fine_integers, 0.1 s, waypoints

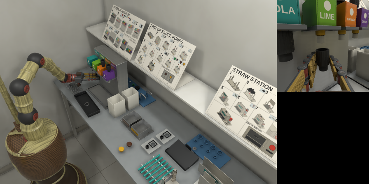R 652 138 182, 80 -60 0, -60 -80 1, 34. Base. Camera -65 -1351 1398, 47 60 -65, 78 -63 -2
65212,13783,18180,18543,-6026,18489,3358,0,0,0

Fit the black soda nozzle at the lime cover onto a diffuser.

65952,13531,18827,18480,-6083,18466,2876,-3,43,-1
